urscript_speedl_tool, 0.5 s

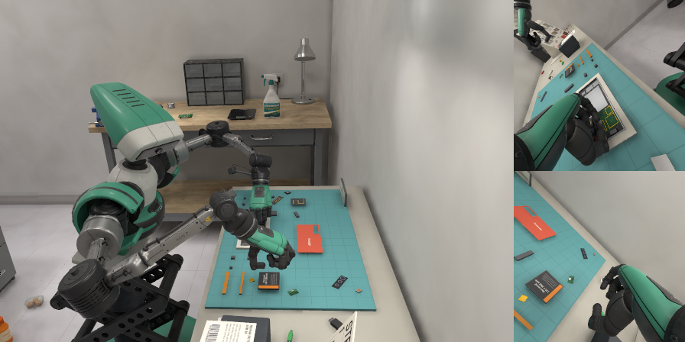R 10 617 808, 0 100 0, 99 0 12, 16, tips 17 25 106, 17 69 107, 6 43 74, -10 40 66, -22 39 60. L -30 739 1221, 1 100 3, 8 -3 100, 7, tips 18 -31 107, 18 -62 108, 6 -45 63, -10 -42 56, -22 -42 51. Base. Camera 752, -2 40 92, 100 4 0

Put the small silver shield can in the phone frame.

speedl(in_tool([0.000, 0.000, 0.000, 0.00, 0.00, 0.00]), a=5) # right
rq_move(213) # right
set_thumb([0.000, 0.000, 0.000]) # right
set_index([0.000, 0.000, 0.000]) # right
set_middle([0.000, 0.000, 0.000]) # right
set_ring([0.000, 0.000, 0.000]) # right
set_little([0.000, 0.000, 0.000]) # right
speedl(in_tool([0.000, 0.000, 0.007, 0.00, 0.00, 0.00]), a=5) # left
rq_move(255) # left
set_thumb([0.000, 0.000, 0.000]) # left
set_index([0.000, 0.000, 0.000]) # left
set_middle([0.000, 0.000, 0.000]) # left
set_ring([0.000, 0.000, 0.000]) # left
set_little([0.000, 0.000, 0.000]) # left
set_base([0.000, 0.000, 0.000])
